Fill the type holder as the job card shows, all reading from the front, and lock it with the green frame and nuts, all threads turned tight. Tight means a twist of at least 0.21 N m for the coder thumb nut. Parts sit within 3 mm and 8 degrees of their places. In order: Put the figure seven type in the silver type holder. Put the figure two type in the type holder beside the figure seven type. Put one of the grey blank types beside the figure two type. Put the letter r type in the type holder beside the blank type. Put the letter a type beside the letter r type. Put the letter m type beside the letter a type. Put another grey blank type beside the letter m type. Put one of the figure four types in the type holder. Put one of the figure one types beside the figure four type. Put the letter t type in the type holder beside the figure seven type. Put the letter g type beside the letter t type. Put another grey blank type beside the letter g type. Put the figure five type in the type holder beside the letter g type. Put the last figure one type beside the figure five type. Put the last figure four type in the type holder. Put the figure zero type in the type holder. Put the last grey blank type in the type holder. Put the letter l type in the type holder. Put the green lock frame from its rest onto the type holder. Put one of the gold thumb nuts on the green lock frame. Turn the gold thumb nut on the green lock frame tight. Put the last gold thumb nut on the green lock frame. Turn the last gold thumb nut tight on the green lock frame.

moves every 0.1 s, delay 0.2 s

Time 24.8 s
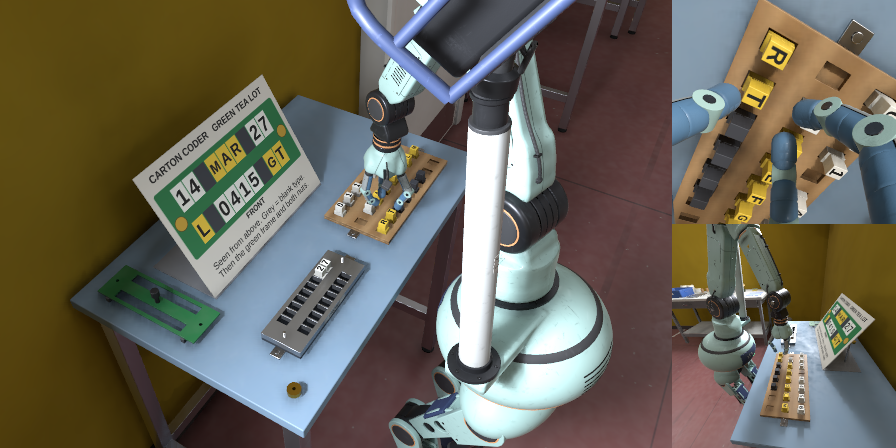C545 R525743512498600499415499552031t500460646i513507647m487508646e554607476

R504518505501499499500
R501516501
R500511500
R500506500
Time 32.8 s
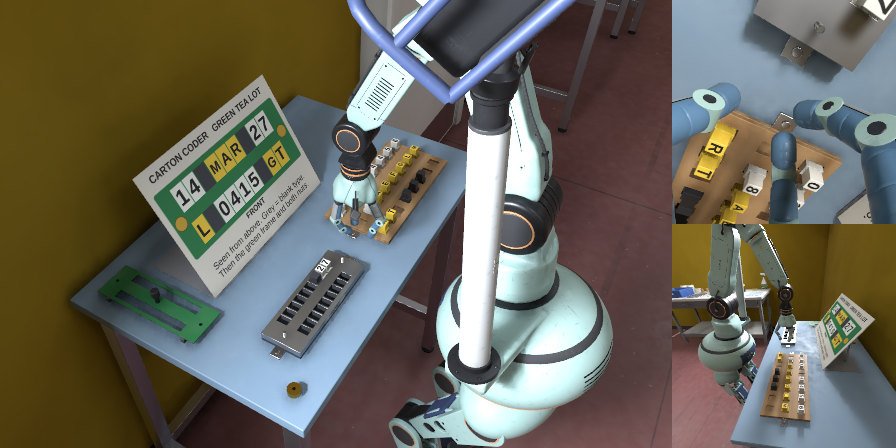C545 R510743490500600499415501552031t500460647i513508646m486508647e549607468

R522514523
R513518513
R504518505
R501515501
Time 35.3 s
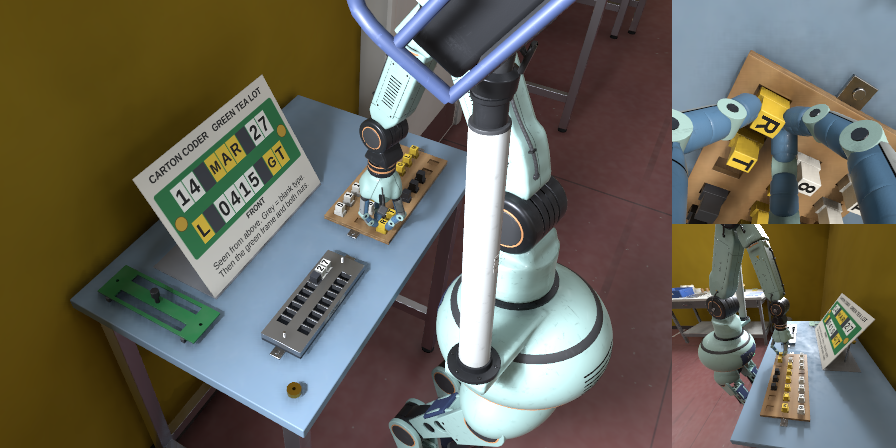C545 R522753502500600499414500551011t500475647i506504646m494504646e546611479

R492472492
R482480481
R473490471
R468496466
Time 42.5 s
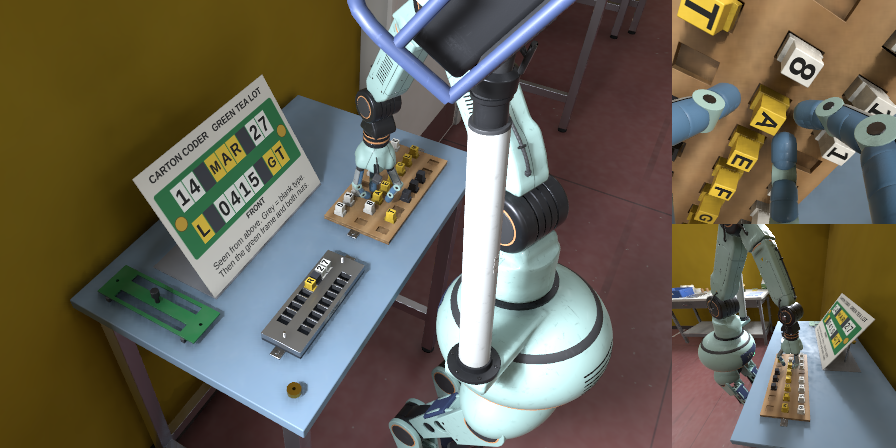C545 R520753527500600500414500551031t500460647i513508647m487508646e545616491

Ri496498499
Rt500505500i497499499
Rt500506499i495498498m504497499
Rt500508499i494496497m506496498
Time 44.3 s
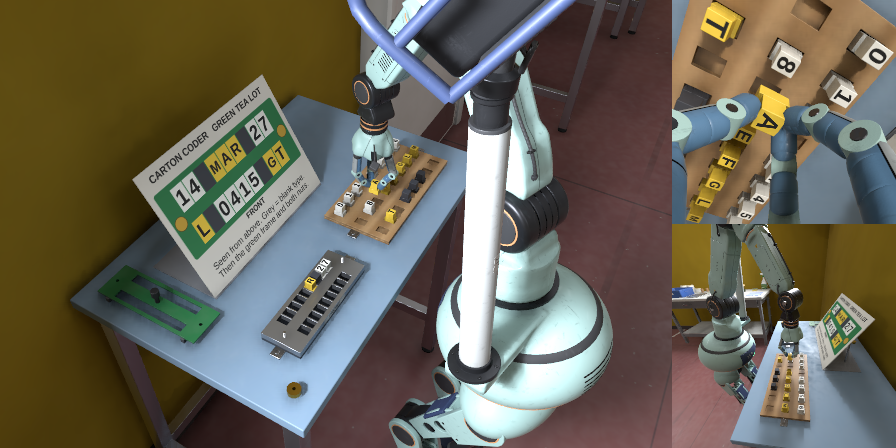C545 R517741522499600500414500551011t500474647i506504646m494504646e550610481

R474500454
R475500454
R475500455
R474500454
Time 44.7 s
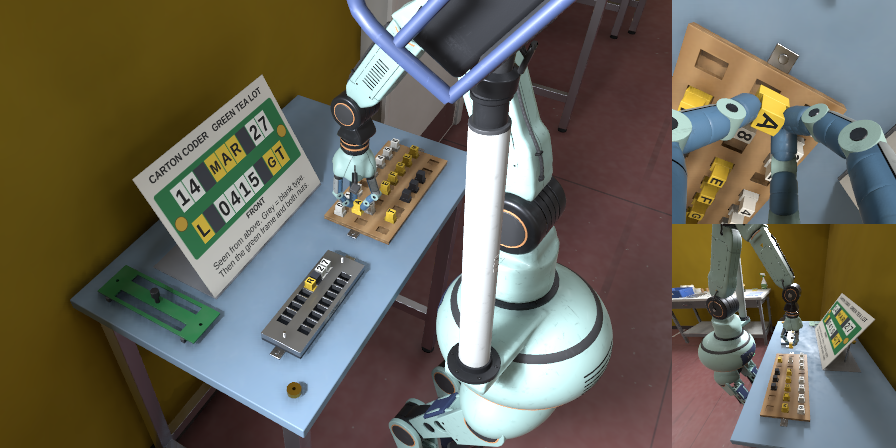C545 R506740502500600500414500551011t500474647i506504646m494504646e548608473

R474501454
R474501454
R474501454
R474500454
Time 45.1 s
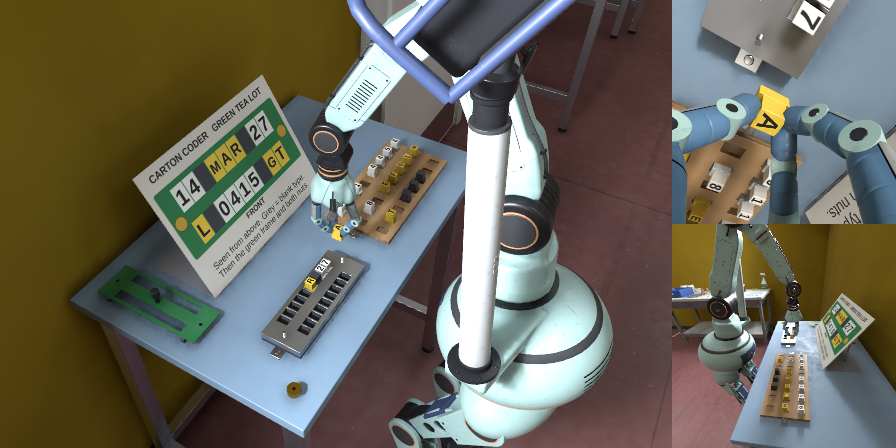C545 R495740483500600500414500551011t500474647i506504646m494504646e544608467

R475501456
R478503462500500500500
R485507473
R491511485499500501500
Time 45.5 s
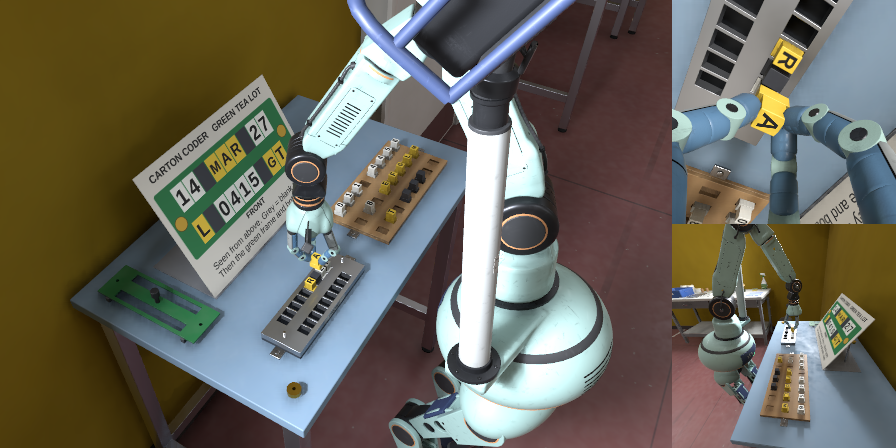C545 R484740463500600500414500551011t500474647i506504646m494504646e538610460

R496513495
R499514499
R500512500
R500508500
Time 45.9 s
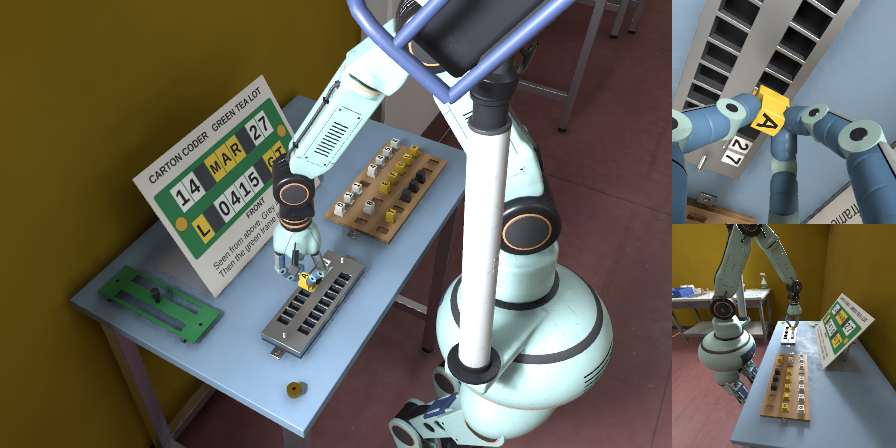C545 R480744455500600501414500551011t500474647i506504646m494504646e532613458

R500504500
hold
hold
hold
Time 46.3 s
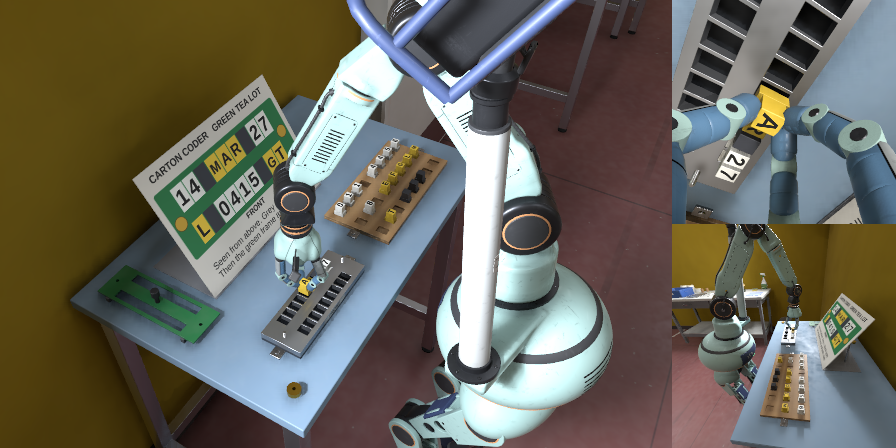C545 R480748455500600500414500551011t500474647i506504646m494504646e529614458

R500501500500500501500
R501502500500501502500
R501503500
R500505500
R500506500
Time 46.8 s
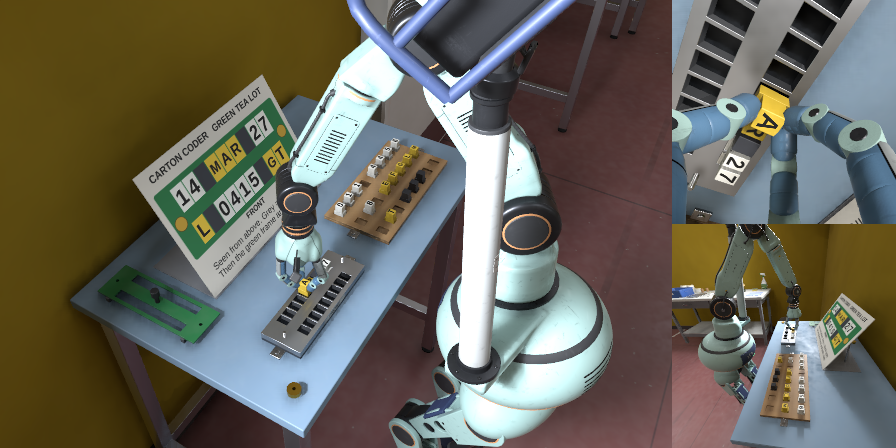C545 R480749455498600500414498552011t500474647i506504646m494504646e529614458

R500506500
R500505500
R500505500
R500504500
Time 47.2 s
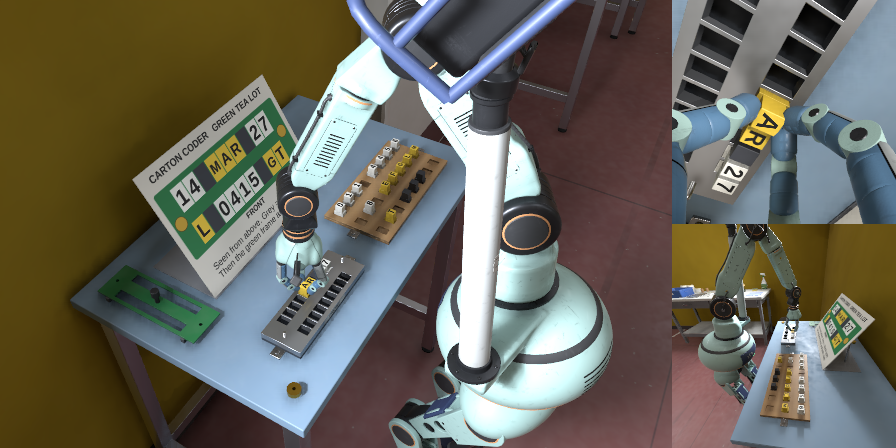C545 R480751455498600500415498552011t500474647i506504646m494504646e527615458

hold
hold
Rt500493500i505503500m495503500
Rt500487500i506504500m494504500
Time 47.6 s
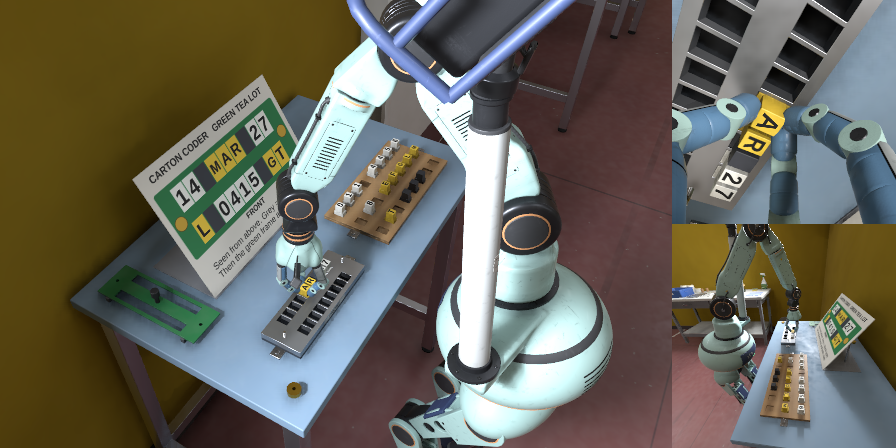C545 R480752455498600500415498552011t500474647i506504646m494504646e526616458

Rt500488499m494504500
Rt500486499i507504500m493504500
Rt500495500i503502501m496502501
Rt500499501i502501501m499501501
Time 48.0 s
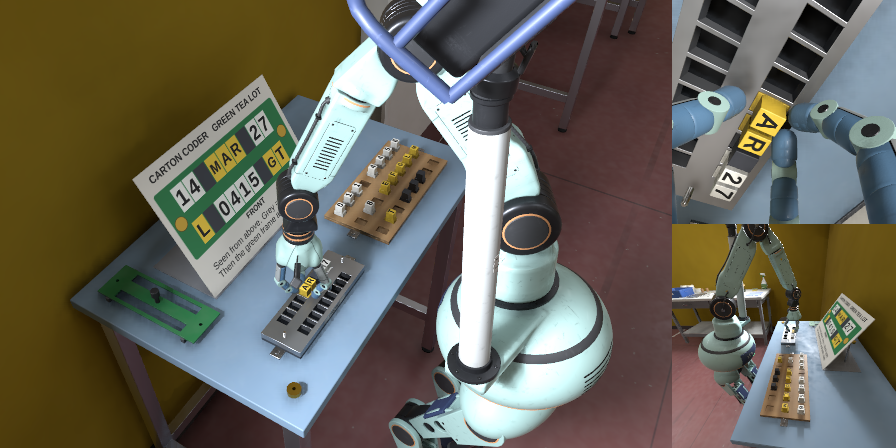C545 R480752455498600500415498552025t500464646i510506646m489506646e526616458

hold
Rm501499500
Rt500501500
hold
hold
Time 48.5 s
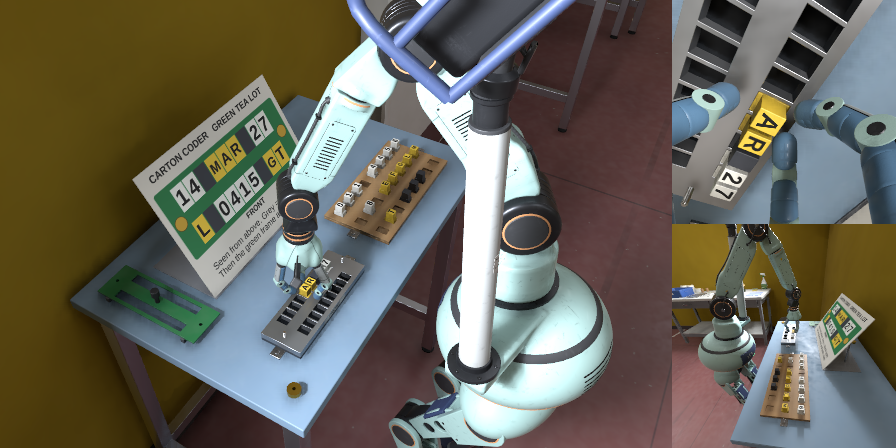C545 R480752455498600500414498552032t500460647i514508647m486508647e526616458

R500493500
R500486500
R503481504
R506480510
R513485522
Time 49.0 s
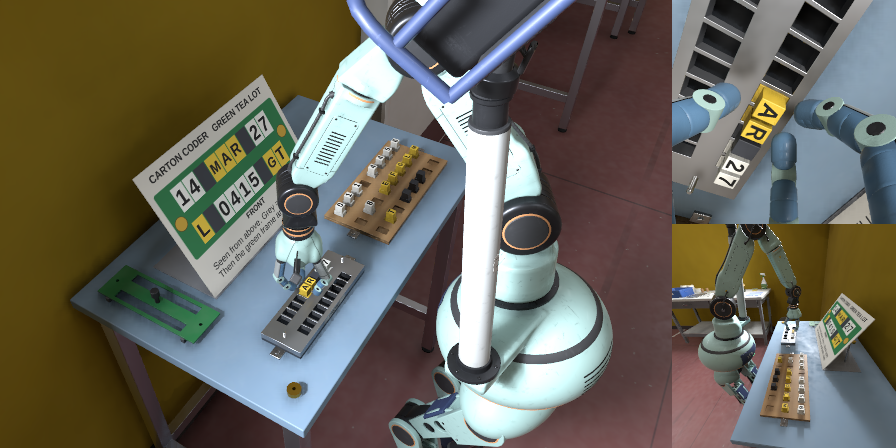C545 R480748455498600500414498552032t500460647i514508647m486508647e529615458

R519493534
R523497542
R524499543
R525500544501500499500
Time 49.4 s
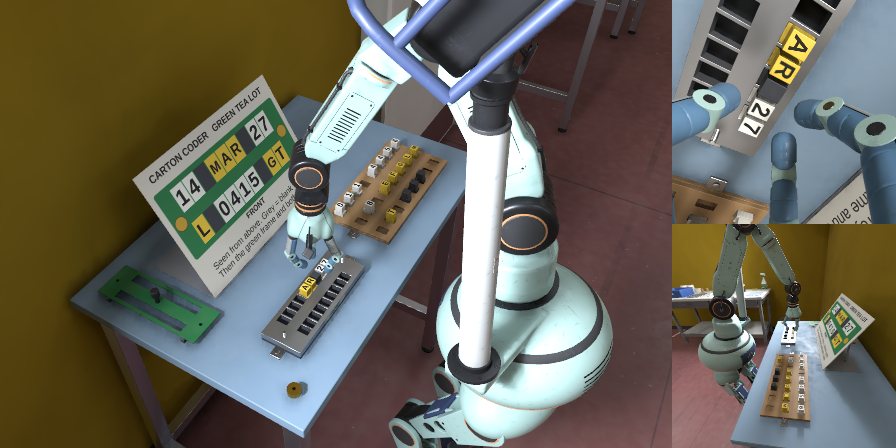C545 R485743464497600500415498552032t500460647i514508647m486508647e537610461

R525500544
R526500545
R526500546
R526500545
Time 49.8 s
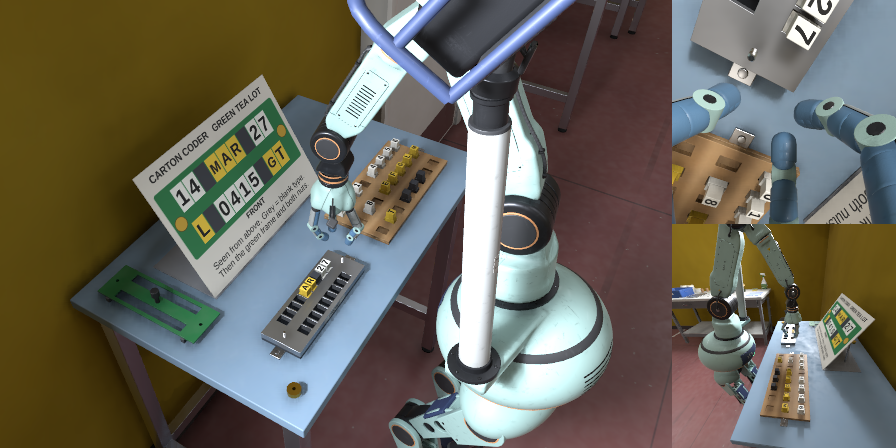C545 R497743486498600500414498552032t500460647i514508647m486508647e543609468

R525500545
R525500545501500499500
R526500546
R525500545
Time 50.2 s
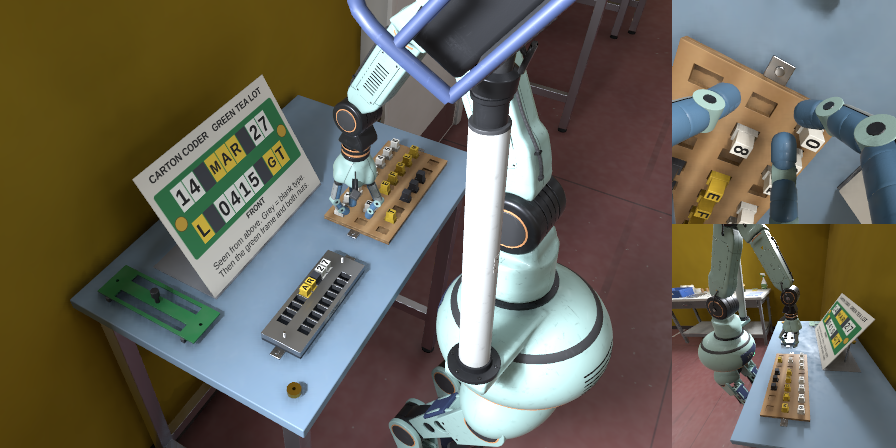C545 R508743506498600500414498552032t500460647i514508647m486508647e548609474

R526501545
R526501546500500498500
R526500546
R525500545
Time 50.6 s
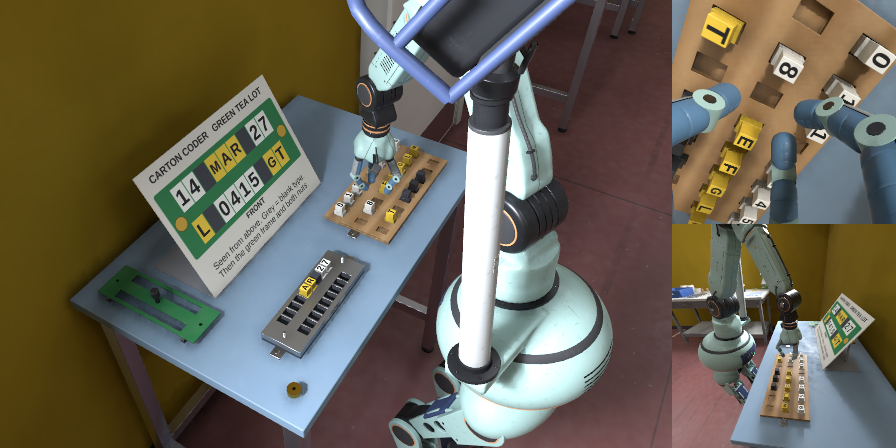C545 R520743525498600500414499552032t500460647i514508647m486508647e550611482

R525501545
R525501544
R526501545
R525502544
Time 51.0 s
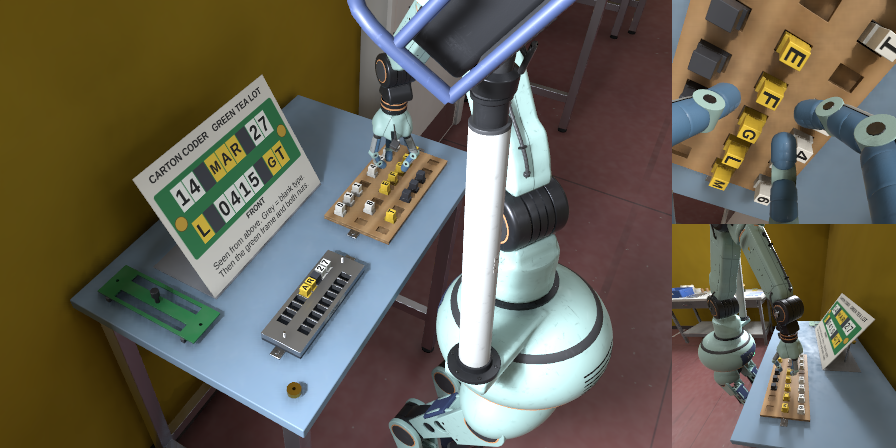C545 R531743545499600499414500551032t500460647i514508647m486508647e553614492

R524504543
R520509536
R516514527
R508517515
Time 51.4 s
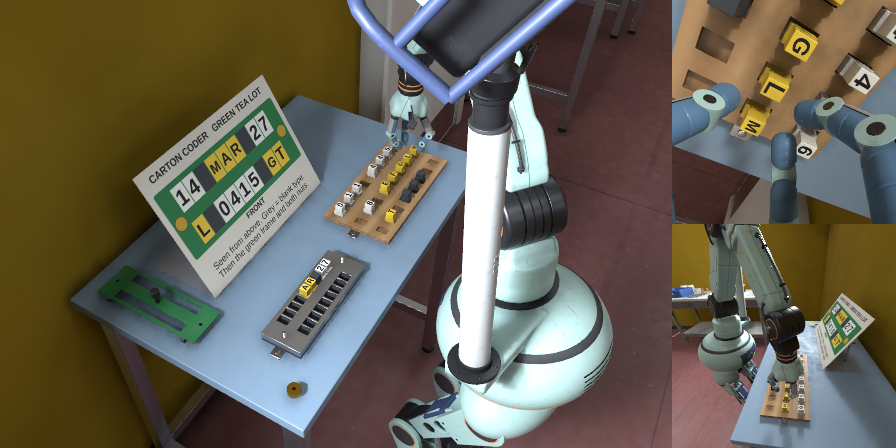C545 R541744565499600499414500551032t500460647i514508647m486508647e557621503

R503518505
R500515500
R500511499
hold
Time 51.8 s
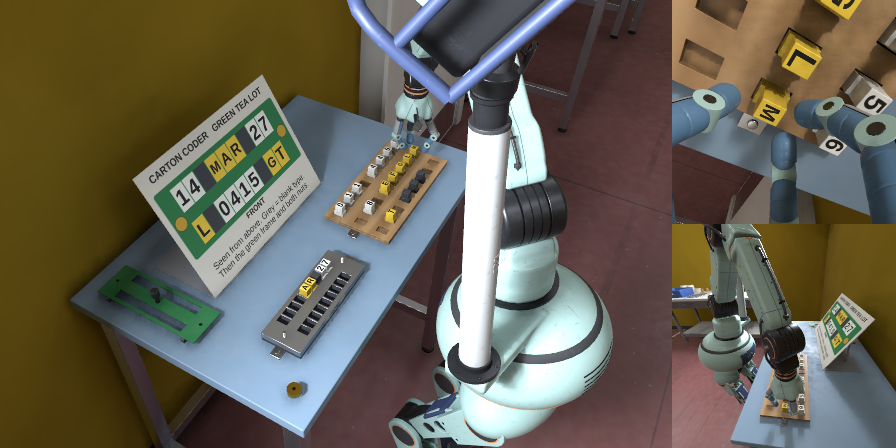C545 R545751570499600499414500552032t500460647i514508647m486508647e557627511

hold
R500500500
hold
Rt500510500i492495499m508496499
Rt500514500
Rt500513500m507496499
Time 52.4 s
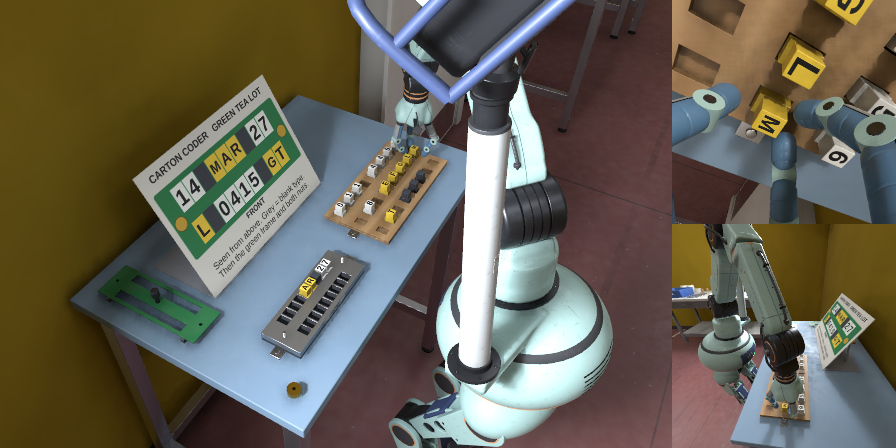C545 R545753570500600500414500552032t500460647i514508647m486508647e557628512

hold
Rt500505500i498499499
Rt500506499i496497498m504497498
Rt500508498i494496496m505496497
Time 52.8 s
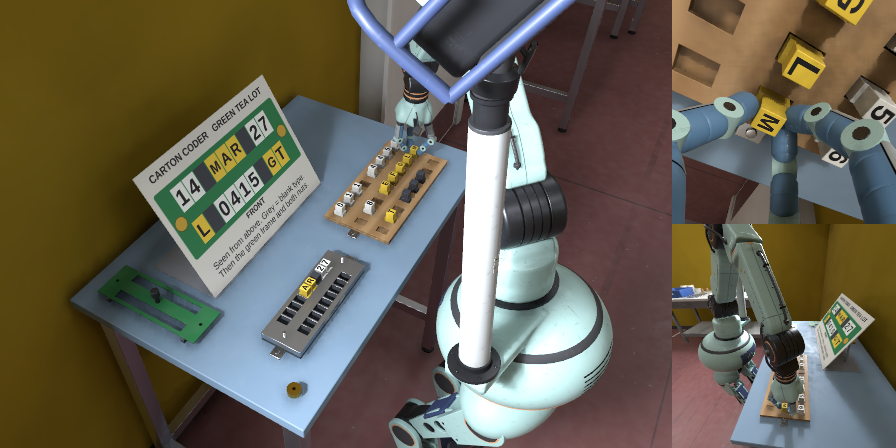C545 R545753570500600500414500552014t500473647i507505647m493505646e557628512

Rt500509497i493494495m507494496
Rt500510496i492493494m508493495
Rt500510495i491492493m509492494
Rt500511495i490492493m510492494
hold
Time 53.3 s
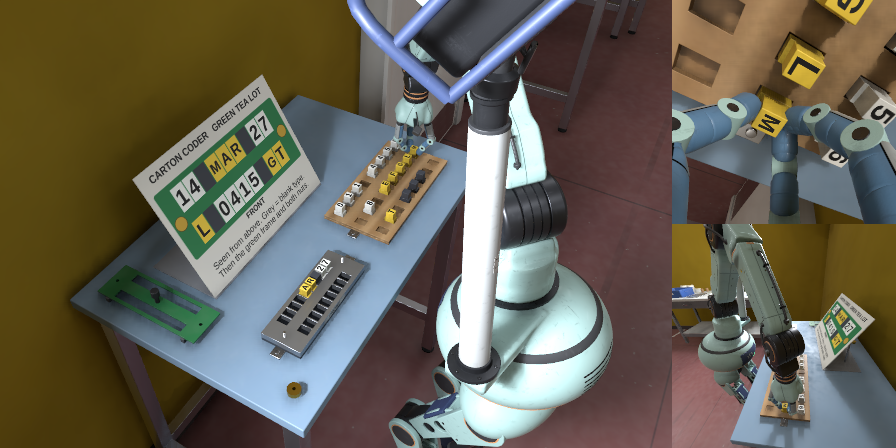C545 R545753570500600500414500552011t500475647i506504646m494504646e557628512

hold
R500491500
R499481500
R497474496
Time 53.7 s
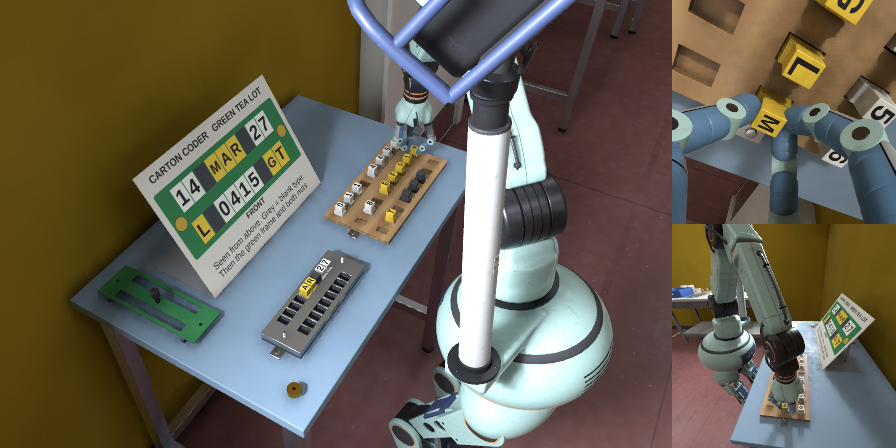C545 R545753570500600500414500552011t500474647i506504646m494504646e557628512

R494472490
R488479478
R481489467
R476496460
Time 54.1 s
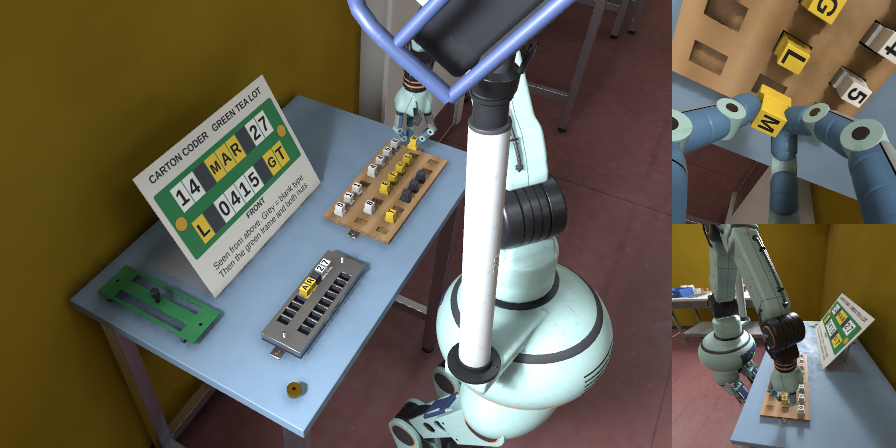C545 R543743568499600500414499552011t500474647i506504646m494504646e558622506

R475499457
R475499456
R475499455
R475500456
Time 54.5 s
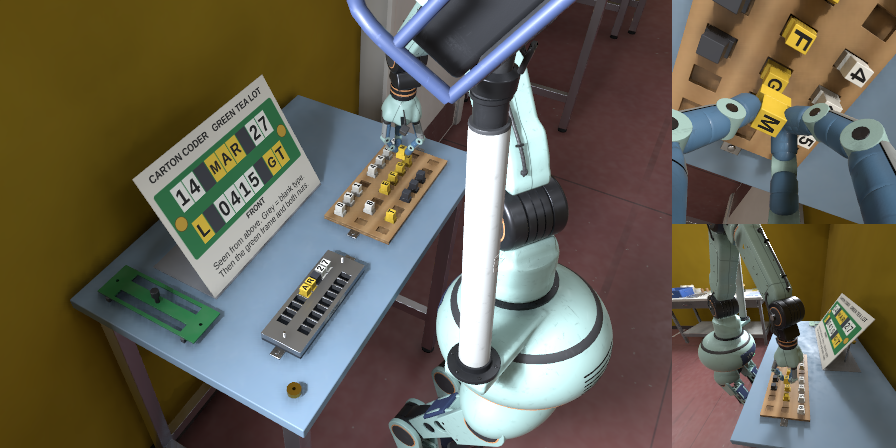C545 R534740551500600501414500552011t500474647i506504646m494504646e555615495

R474500456
R475500456
R474500456
R474500456
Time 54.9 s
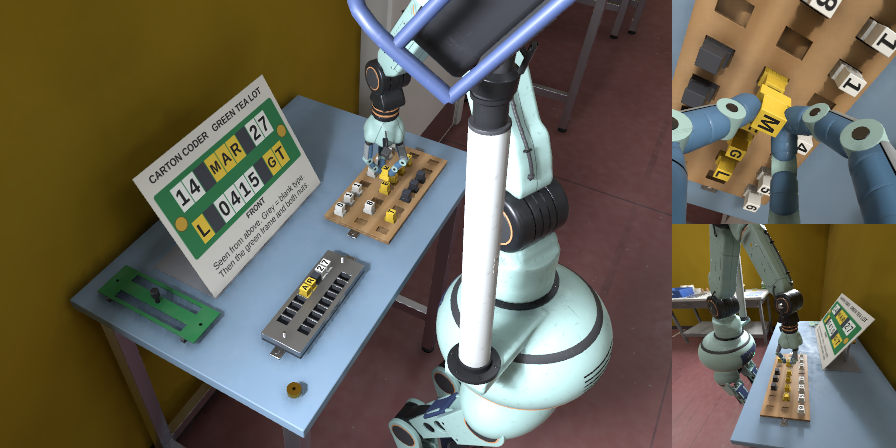C545 R523740532500600500414500552011t500474647i506504646m494504646e552611485

R474500455
R475500456
R475500457
R474500456
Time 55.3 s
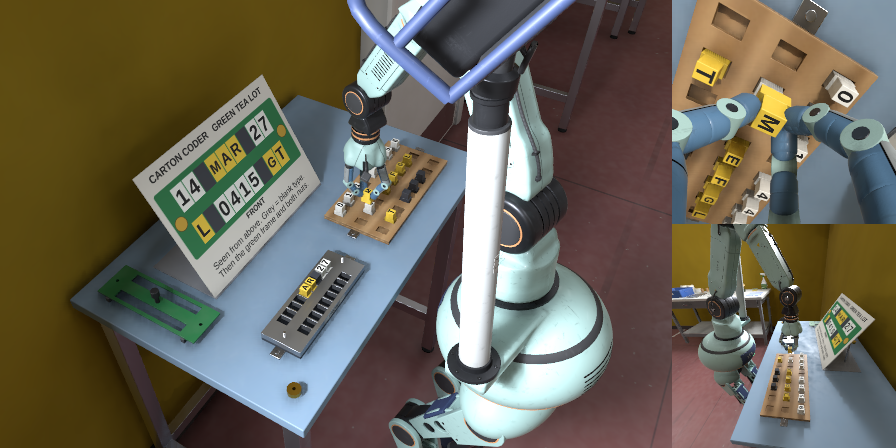C545 R512740512500600501414500552011t500474647i506504646m494504646e550609476

R474500456
R474500456
R474500456
R474501456
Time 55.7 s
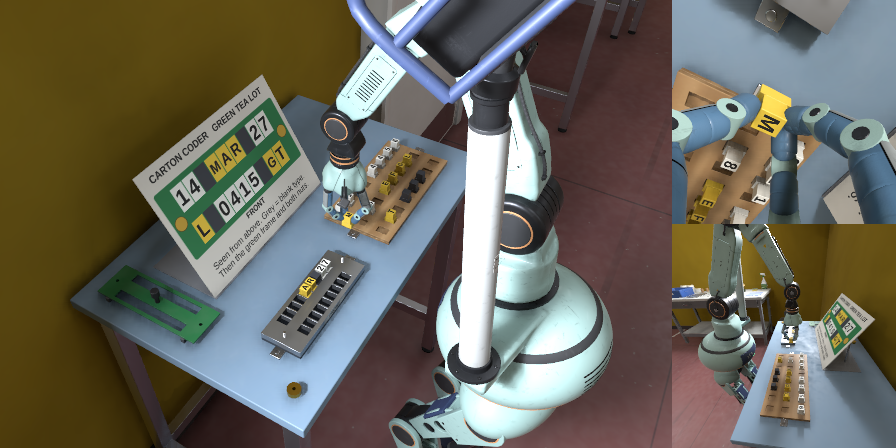C545 R502740495500600501414500552011t500474647i506504646m494504646e547608469

R474501455500500500500
R474500456
R475500457
R475501458
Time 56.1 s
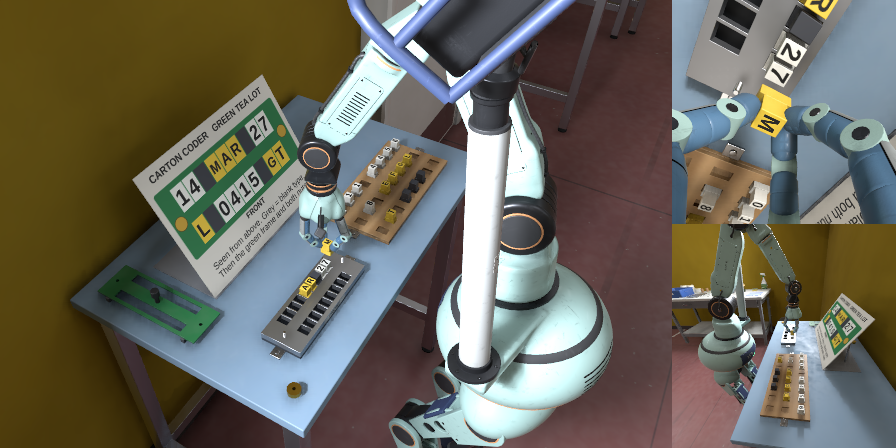C545 R490740472500600501414500552011t500474647i506504646m494504646e541609463

R478503462
R484507474
R491511485
R496513495
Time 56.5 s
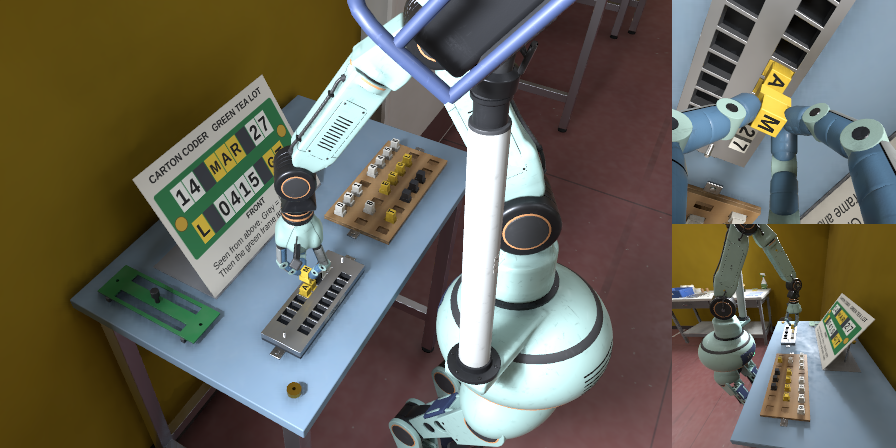C545 R480741454500600502414499552011t500474647i506504646m494504646e534611457

R499514499
R500511500
R500508500
R500504500
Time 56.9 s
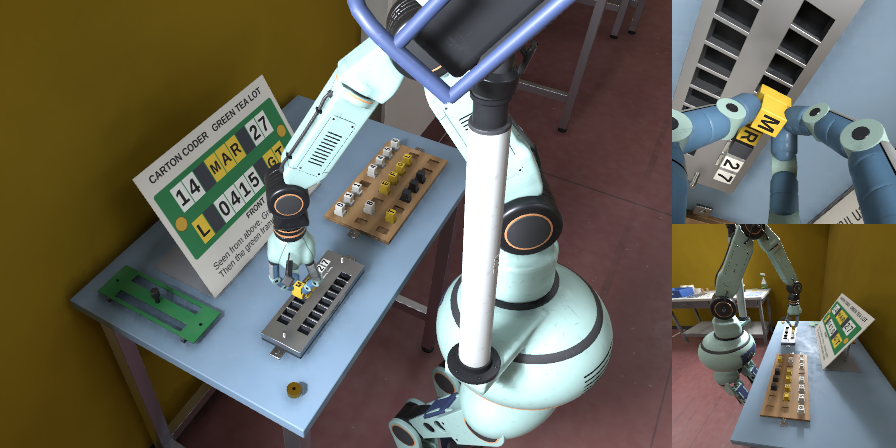C545 R477746450500600501414500552011t500474647i506504646m494504646e529614456

hold
hold
R500501501
R500502501501501499500
R500503501501501498500
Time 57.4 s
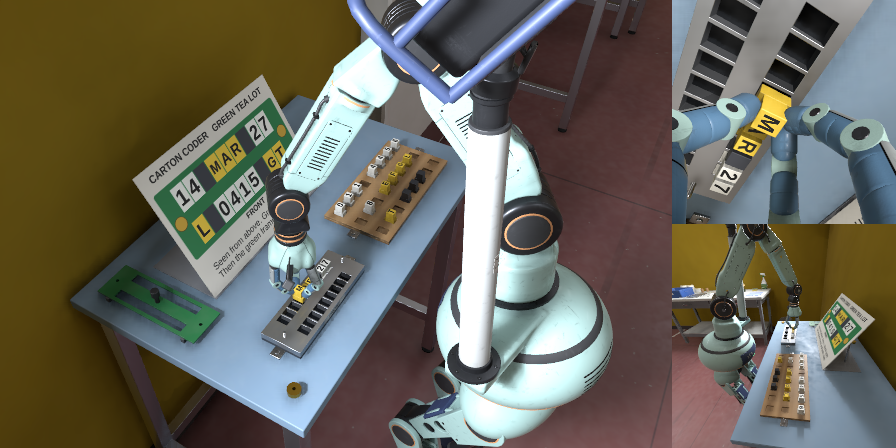C545 R477748450500600501414500552011t500474647i506504646m494504646e527615456

R499504500
R500505500
R501505500
R501506500
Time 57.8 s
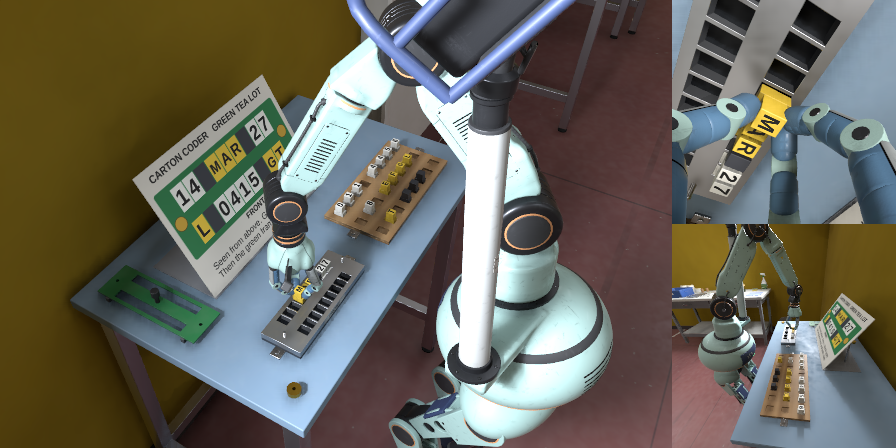C545 R477750451502600502415501552011t500474647i506504646m494504646e526616456

R500506500
R500505500
R500503500
hold
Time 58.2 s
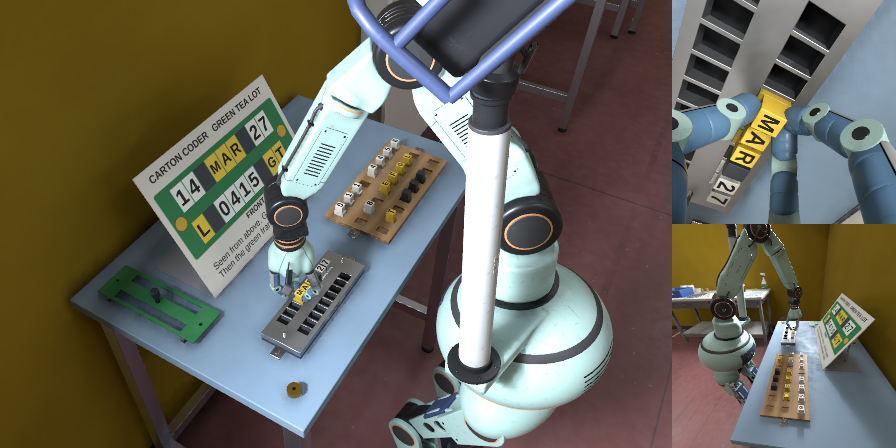C545 R477752451502600502415501552011t500474647i506504646m494504646e524618456

hold
R500500500t500493500i505503500m495503500
Rt500488499i506504500m494504500
Ri506504500
